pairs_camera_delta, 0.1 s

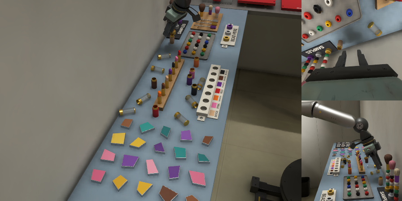R 78 -304 1298, -29 55 78, -60 53 -60, 34. Base. Camera 689, -3 -77 -64

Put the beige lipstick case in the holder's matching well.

position x=+12 y=-14 z=+21 rotation rx=+0.3 ry=+5.7 rz=+4.8 | base forward=+0 left=+0 turn_left=+0.0
